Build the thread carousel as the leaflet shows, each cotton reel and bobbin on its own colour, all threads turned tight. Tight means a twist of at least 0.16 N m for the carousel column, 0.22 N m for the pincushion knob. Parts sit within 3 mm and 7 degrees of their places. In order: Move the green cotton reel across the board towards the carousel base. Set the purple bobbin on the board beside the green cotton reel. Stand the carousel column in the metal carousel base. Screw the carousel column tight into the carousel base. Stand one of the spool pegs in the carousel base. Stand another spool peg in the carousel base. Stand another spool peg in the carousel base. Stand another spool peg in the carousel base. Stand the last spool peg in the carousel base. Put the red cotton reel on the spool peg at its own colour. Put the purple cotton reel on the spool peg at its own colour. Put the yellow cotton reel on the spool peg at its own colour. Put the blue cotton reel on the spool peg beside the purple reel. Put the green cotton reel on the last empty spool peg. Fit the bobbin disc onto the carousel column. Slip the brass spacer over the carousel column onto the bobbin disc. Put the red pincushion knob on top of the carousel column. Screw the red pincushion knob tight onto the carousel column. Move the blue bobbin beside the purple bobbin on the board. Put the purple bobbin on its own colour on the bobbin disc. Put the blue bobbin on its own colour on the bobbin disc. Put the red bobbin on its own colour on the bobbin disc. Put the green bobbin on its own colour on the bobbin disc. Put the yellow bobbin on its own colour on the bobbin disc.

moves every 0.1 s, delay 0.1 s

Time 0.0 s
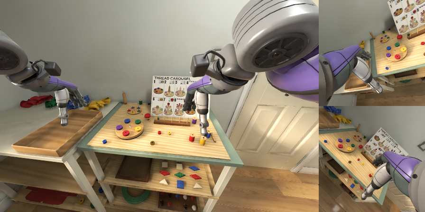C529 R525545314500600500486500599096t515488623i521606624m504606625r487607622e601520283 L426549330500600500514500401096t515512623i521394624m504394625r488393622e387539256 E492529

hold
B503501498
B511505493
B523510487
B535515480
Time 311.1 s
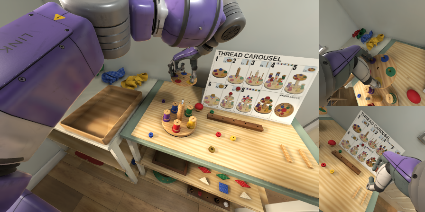C543 R616551299500600500518500598012t517528606i518566608m506543574r490540566e620537209 L525555352502600503581500442080t514500625i524405626m506404625r490457556e474504309 E520543

L496502449499482500500t502489500r500499499e502479491
L496506451499482501500e504481490
L497512461499482501500e507491493
L498517475499483500500e509498496
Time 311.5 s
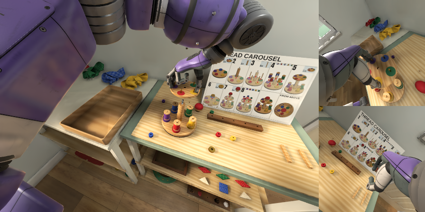C543 R616552299500600500518500598012t517528606i518566608m506543574r490540566e620537209 L523558333501600504593501464080t515500624i524405626m506404625r490457555e476498306 E520543

L499516488499486500500e508502498
L500511496499491500500t500490501i499506500m500505500
L500506499t500491501i499505500m500504500
Lt500492501
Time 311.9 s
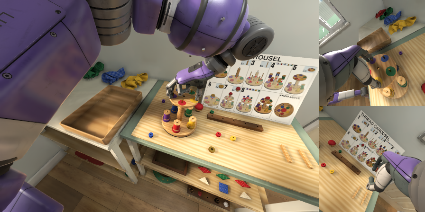C543 R616552299500600500518500598012t517528606i518566608m506543574r490540566e620537209 L523562329500600503598500478080t515500624i524405625m506404625r490457555e478498305 E520543

Lt500492501i500504501r500501501
hold
Lt500490501i500505501
L500500500499500500500t500489500i499506500m500505500
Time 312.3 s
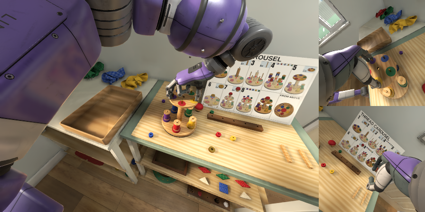C543 R616552299500600500518500598012t517528606i518566608m506543574r490540566e620537209 L523563329500600503598500478080t515500624i524405626m506404625r490457556e478499305 E520543

L500501501497501500500r500499500
L500503501t500489501
L500504500t500490501
L500503500t500492501i500504501m501503500
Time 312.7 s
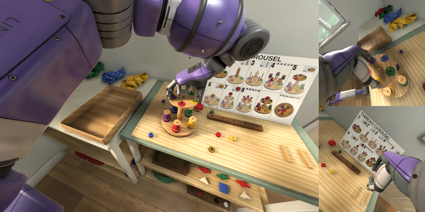C543 R616552299500600500518500598012t517528606i518566608m506543574r490540566e620537209 L523564329500600500597500477080t514500624i524405625m506404625r490457556e478500306 E520543

Lt501493501r500501500
Lt501492501r500501501
Lt501489501i499506501m500505501
Lr499500500
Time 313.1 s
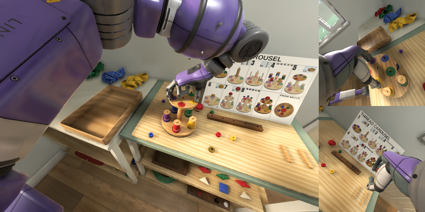C543 R616552299500600500518500598012t517528606i518566608m506543574r490540566e620537209 L523564329500600500597500477080t515500625i524405625m507404625r490458557e478500306 E520543

Lm500506500r500499499
L500501500501499501500
L500502500
L500503499
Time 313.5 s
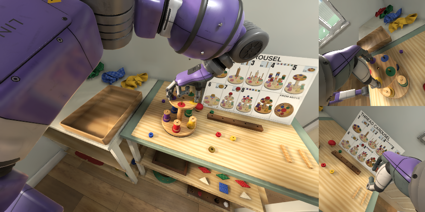C543 R616552299500600500518500598012t517528606i518566608m506543574r490540566e620537209 L523565329499600501598501478080t515500625i524405626m506404626r490457556e479500306 E520543

L500502500
hold
L500500500
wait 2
L500503500
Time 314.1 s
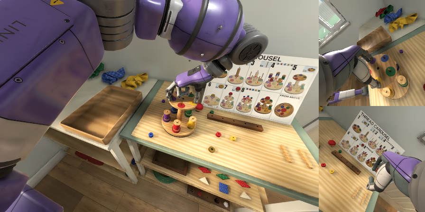C543 R616552299500600500518500598012t517528606i518566608m506543574r490540566e620537209 L523565329500600501598501478080t515500625i524405626m506404626r490457556e479501306 E520543

L500506500
L500509500
L500511500499500499500
L500509500
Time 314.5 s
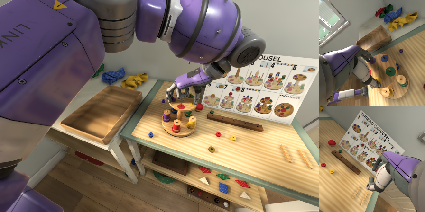C543 R616552299500600500518500598012t517528606i518566608m506543574r490540566e620537209 L523568329500600501598501478080t515500625i524405626m506404626r490457556e479502307 E520543

L499506500
hold
hold
hold
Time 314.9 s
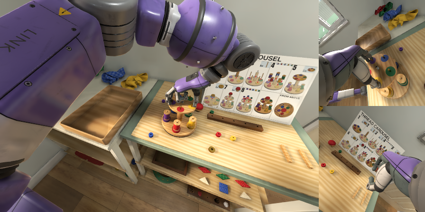C543 R616552299500600500518500598012t517528606i518566608m506543574r490540566e620537209 L523570329500600500598500478080t515500625i524405626m506404626r490457556e478503307 E520543

Lt500494500i500503500m500503500
Lt499500500i500501500m500500501
Lt500501500i500499500m500499500
Lt500501500i500498500m500498500
Lt501502500i500498500m500497499
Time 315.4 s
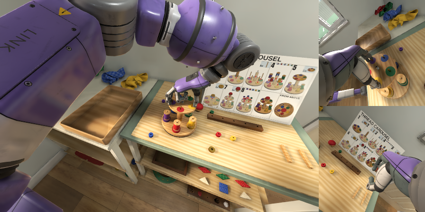C543 R616552299500600500518500598012t517528606i518566608m506543574r490540566e620537209 L523570329500600500598500478083t514502624i524404625m506404626r490457556e478503307 E520543

Lt500503500i500497500m500496500
Lt500506500i500496500m500495500r500502504
Lm500497500r500501505
Lr500501505
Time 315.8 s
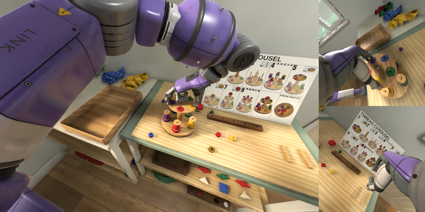C543 R616552299500600500518500598012t517528606i518566608m506543574r490540566e620537209 L523570329500600500598500478093t514507624i524399625m506399626r490458558e478503307 E520543

Lr500501505
L500499500500502500500r500501504
L500497500500506500500r500501503
L500493500500514500500r500501502
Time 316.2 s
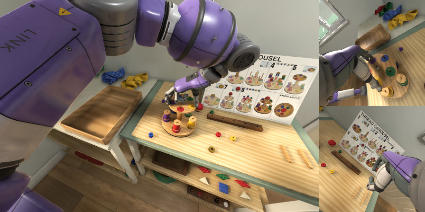C543 R616552299500600500518500598012t517528606i518566608m506543574r490540566e620537209 L523570329500600500597500476095t514508624i524398625m506398626r490459564e478503307 E520543

L500489500500523500500
L500484500500528500500e485482497
L500481500500529500500e482480496
L500480500500530500500e479481496
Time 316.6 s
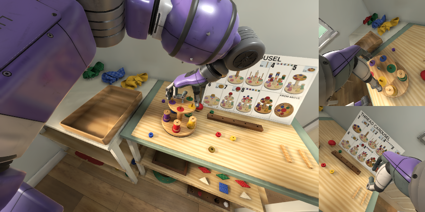C543 R616552299500600500518500598012t517528606i518566608m506543574r490540566e620537209 L523565329500600500583500445095t514508624i524398625m506398626r490460566e472496306 E520543

L500484500500531500500
L500488500500526500500
L500492500500518500500
L500496500500510500500
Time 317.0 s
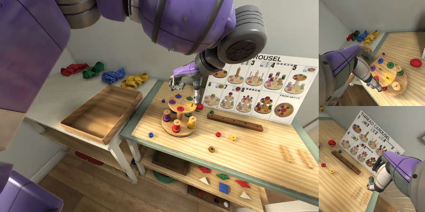C543 R616551299500600500518500598012t517528606i518566608m506543574r490540566e620537209 L523558329500600500556500417095t514508624i524398625m506398626r490460566e464492306 E520543

hold
L500500500500501500500
hold
hold
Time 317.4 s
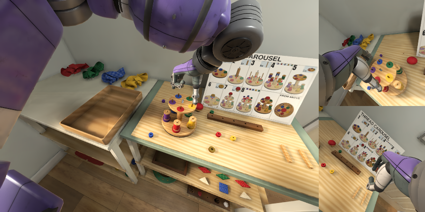C543 R616551299500600500518500598012t517528606i518566608m506543574r490540566e620537209 L523558329500600500550500413095t514508624i524398625m506398626r490460566e463492306 E520543

Li499500500m500501500
Lt500501500i497499500m499514499
Lt501503499i495497499m498543484
Lt501503499i493497499m499553461
Lt500503499m501536455
Li497499499m501514472
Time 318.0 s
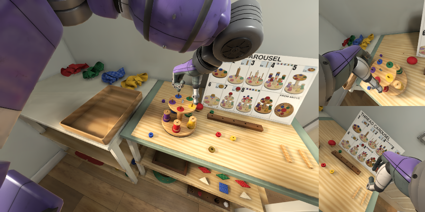C543 R616551299500600500518500598012t517528606i518566608m506543574r490540566e620537209 L523558329500600500550500413073t515511624i517395624m505450597r490460566e463492306 E520543

hold
Lm500501494
hold
hold
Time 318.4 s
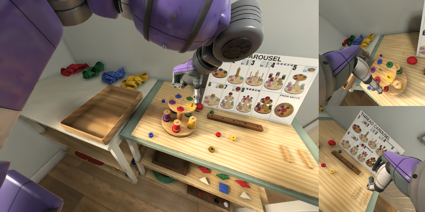C543 R616551299500600500518500598012t517528606i518566608m506543574r490540566e620537209 L523558329500600500550500413072t515512623i516395624m506457576r490460566e463492306 E520543

hold
L503500498500502500500t500491502i499511502
L506500494500504500500t500485502i499517500
L511501488500507500500t500485499i500516495
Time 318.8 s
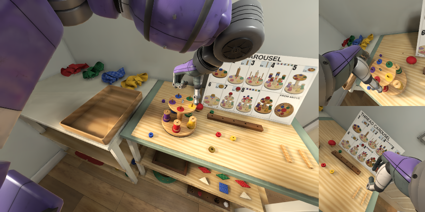C543 R616551299500600500518500598012t517528606i518566608m506543574r490540566e620537209 L524558328500600500548500412058t515504625i515406625m506457574r490460566e463492306 E520543

L515501484500511500500t500489495i500513487
L521503478500512500500t500491489i501511485e511507502
L525505474500512500500t501490484i501510489e517510502
L528508471499512500500t501490487i501508495e521507499
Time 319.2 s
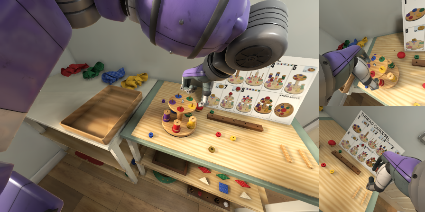C543 R616551299500600500518500598012t517528606i518566608m506543574r490540566e620537209 L531559321500600500535500406035t515490617i516422610m506457574r490460566e466492306 E520543

L528511471500513500500t501491493i501502499e523504496
L527516471500513500500t500496498i500502500e524505495
L525521474500512500500t500497499i500501500
L521527478499512500500t500496499i501506499m500500499r500500499
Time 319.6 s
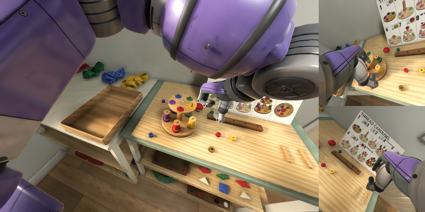C543 R616552299500600500518500598012t517528606i518566608m506543574r490540566e620537209 L543566308500600500515500401023t516480607i517428608m506457574r490460566e478496304 E520543

L518532481499512499500t500499500i500501500m501500500r500499500
L515536484500512499500t500499500i500503500
L512538487500512500500i500498500m500500501r500500501e512531507
L508540491500513500500i500498500e506543512
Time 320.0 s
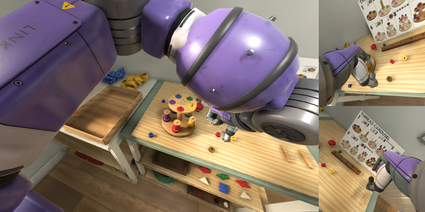C543 R616552299500600500518500598012t517528606i518566608m506543574r490540566e620537209 L550580301500600500498500400019t516478606i517431607m506457574r490459566e485506305 E520543

L506541494500513500500e502540511
L503539496500512499500
L502537497500512499500
L501530499500512500500
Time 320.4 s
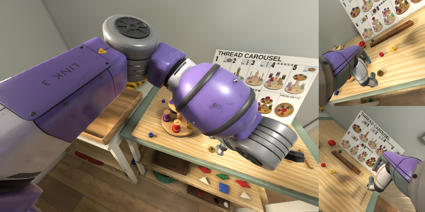C543 R616551299500600500518500598012t517528606i518566608m506543574r490540566e620537209 L552595298500600500482500402020t516478606i517428607m506457575r490460566e486517308 E520543

L500524500500512500500
L500515500500509500500
L499508500500505500500
L500503500
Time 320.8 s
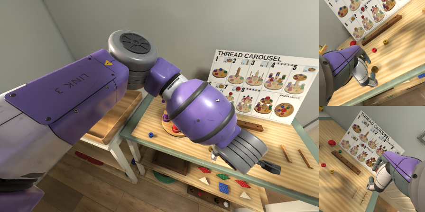C543 R616551299500600500518500598012t517528606i518566608m506543574r490540566e620537209 L552604298499600500466500406020t516478606i517428607m506457575r490460566e485523309 E520543

hold
hold
L500503500500500499500
L500506500e502501499
L500509500
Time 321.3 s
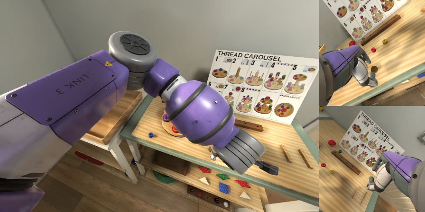C543 R616551299500600500518500598012t517528606i518566608m506543574r490540566e620537209 L552604298500600500466500406020t516478606i517428607m506457575r490460566e485524310 E520543

L501509500
L500507500
L500503501e497508502
hold
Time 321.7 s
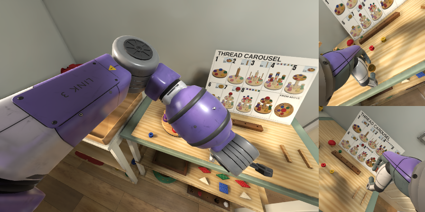C543 R616552299500600500518500598012t517528606i518566608m506543574r490540566e620537209 L552608298500600500466500406020t516478606i517428607m506457575r490460566e485527310 E520543

L500501500
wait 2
Lt501498500i500502500
Lt501495500i500504500
Li500504500
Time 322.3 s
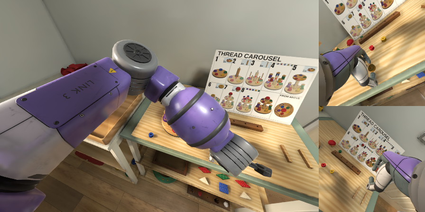C543 R616552299500600500518500598012t517528606i518566608m506543574r490540566e620537209 L552608298500600500466500406019t517477606i517429607m506457575r490460566e485527310 E520543

Li500504500
Li500504500
Lt500499500i500504500
Lt500498500i500504500
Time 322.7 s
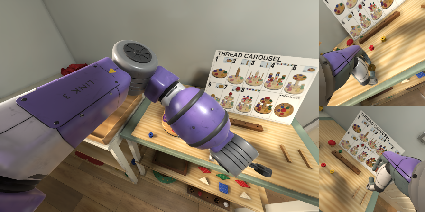C543 R616552299500600500518500598012t517528606i518566608m506543574r490540566e620537209 L552609298500600500466500406012t517473606i517434607m506457575r490460566e485527310 E520543

Lt500497500i500504500
Lt500501500i500501500
L500500500t500498499i500502499m500500498r500500498
Li501503499m500500497r500500497
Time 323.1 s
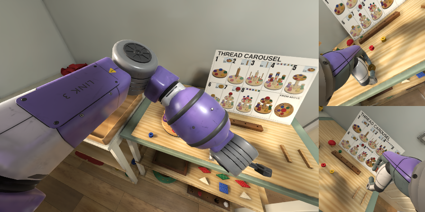C543 R616552299500600500518500598012t517528606i518566608m506543574r490540566e620537209 L552608298500600500466500406011t517472606i518436608m506457574r490460566e485527310 E520543

L500497500500501500500t501496499i501504499m500500497r500500497
L500492500500502500500m500500497r500500497
L500481500500503500500t500496499i500504499m500500497r500500497
L500471501500505500500m500500497r500500497
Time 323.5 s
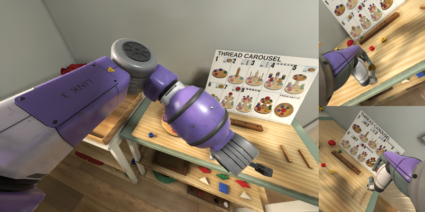C543 R616552299500600500518500598012t517528606i518566608m506543574r490540566e620537209 L552606298500600500464500407009t518471606i518437608m506457570r490460562e484525310 E520543

L498459503500505500500i500504498m500500497r500500497e486472503
L495450506500505500500e479464502
L492442511500505500500i501505498m500500497r500499498e473462501
L487442516500506500500e465466501
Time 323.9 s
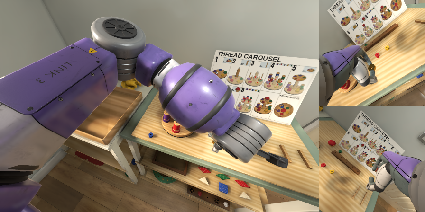C543 R616552299500600500518500598012t517528606i518566608m506543574r490540566e620537209 L551591300501600500459500409009t517470607i518437608m506457567r490460559e478516311 E520543

L480446525500506500500e455471502
L473453533500505501500m500499499r500499499e449479502
L467466541500505501500e447489501
L464478545499505500500e444500501
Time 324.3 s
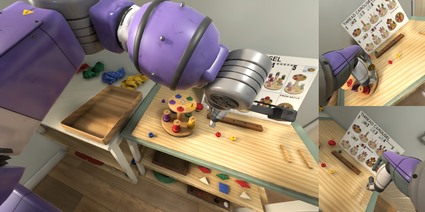C543 R616552299500600500518500598012t517528606i518566608m506543574r490540566e620537209 L542566312500600500450501413009t517470607i518437608m506456564r490458557e455502312 E520543

L462490546499505500500e448508500
L465500542500505500500e456510498
L473510533501505501500e468513499
L483517521500505501500e481515501
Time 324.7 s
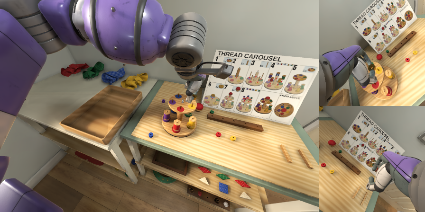C543 R616551299500600500518500598012t517528606i518566608m506543574r490540566e620537209 L527563330500600500444500417009t517470607i518437608m506456564r490458557e436506312 E520543

L492517511500504500500e489511501
L498512503e496506501
L500506499
hold
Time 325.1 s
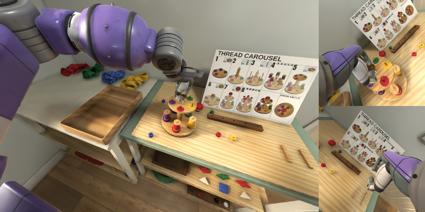C543 R616551299500600500518500598012t517528606i518566608m506543574r490540566e620537209 L524569334500600500440500420009t517470607i518437608m506456564r490458557e433509312 E520543

hold
L500500500
hold
L500500500
L500501500499500500500
L500503500
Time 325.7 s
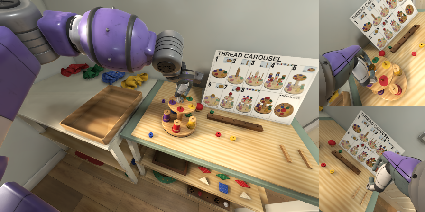C543 R616552299500600500518500598012t517528606i518566608m506543574r490540566e620537209 L524569334500600499440500420009t517470607i518437608m506456564r490458557e433510312 E520543

L500504500
hold
hold
hold
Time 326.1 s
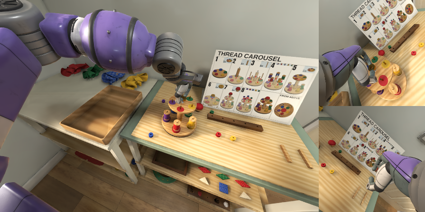C543 R616552299500600500518500598012t517528606i518566608m506543574r490540566e620537209 L524570334500600499440499420009t517470607i518437608m506456564r490458557e433511312 E520543

L500503500500500499500
L500505500
L500507500
L500508500
L500508499
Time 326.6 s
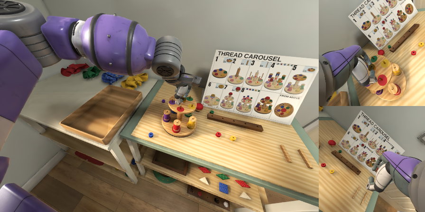C543 R616552299500600500518500598012t517528606i518566608m506543574r490540566e620537209 L524573334501600499440500420009t517470607i518437608m506456564r490458557e433512313 E520543

L500506500
hold
L500501500
hold
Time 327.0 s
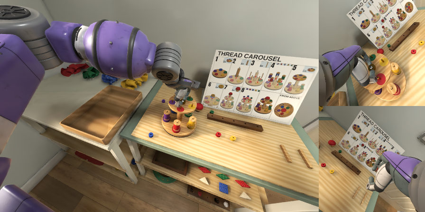C543 R616552299500600500518500598012t517528606i518566608m506543574r490540566e620537209 L524575334501600499440500420009t517470607i518437608m506456564r490458557e433513313 E520543

hold
Lt500498499i500502499
Lt500500501i500501500
Lt500501500i500499500
Lt500502500i500498500
Lt500503500i500498500
Lt500503500i500497500
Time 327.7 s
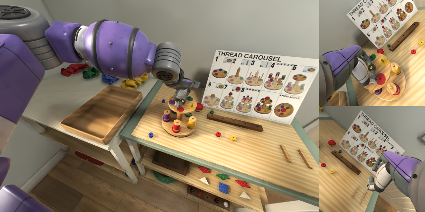C543 R616552299500600500518500598012t517528606i518566608m506543574r490540566e620537209 L524575334501600499440500420011t517472607i518435608m506456564r490458557e433513313 E520543

Lt499503500i499497500
Lt499503500i499497501
L500498500
L500493500t500501500i500498501
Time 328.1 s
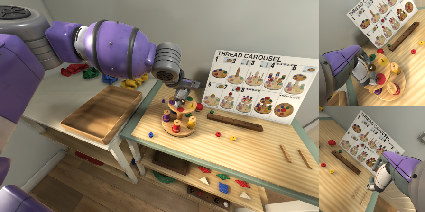C543 R616552299500600500518500598012t517528606i518566608m506543574r490540566e620537209 L524575334501600499440500420016t517476607i517433607m506456564r490458557e433513313 E520543

L500486500t500499500
L500478500m500501505r500501504
L500478500t501498500i500501500m500501507r500501505
L500484501m500501507r500501506
